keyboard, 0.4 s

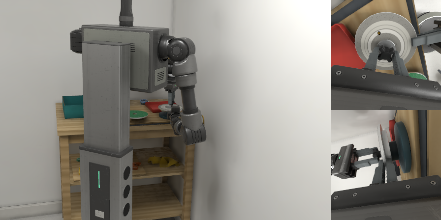R 67 585 2074, -11 0 99, 0 100 0, 6. L 57 548 2151, 0 100 0, -37 0 -93, 32. Base. Camera 651, 1 27 96, 100 -4 0

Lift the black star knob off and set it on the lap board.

R> x6 L> q46 x10
